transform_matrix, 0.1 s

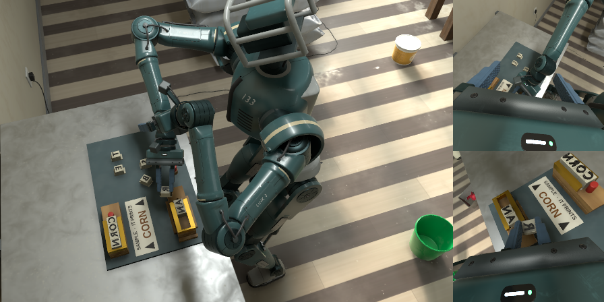R 400 103 93, 23 69 -68, 95 -31 0, 27. L 372 50 349, 36 -65 -66, -92 -37 -14, 110. Base. Camera 440 861 1231, -19 -58 -79, -95 30 0
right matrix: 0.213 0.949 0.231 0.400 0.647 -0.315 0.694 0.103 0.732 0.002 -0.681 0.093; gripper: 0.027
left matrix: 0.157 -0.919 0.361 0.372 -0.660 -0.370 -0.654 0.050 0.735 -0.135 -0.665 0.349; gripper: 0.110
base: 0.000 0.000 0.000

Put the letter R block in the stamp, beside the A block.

right matrix: 0.109 0.987 0.120 0.389 0.673 -0.162 0.722 0.104 0.732 0.002 -0.681 0.092; gripper: 0.000
left matrix: 0.158 -0.919 0.361 0.372 -0.660 -0.370 -0.654 0.051 0.735 -0.135 -0.665 0.349
